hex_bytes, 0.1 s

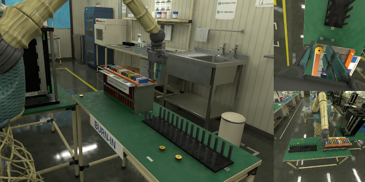R 117 310 1223, 0 100 0, -91 1 -42, 32. Base. Camera 538, 1 32 95, 100 -4 0

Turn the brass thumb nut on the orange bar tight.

800800800801800698B72800800800
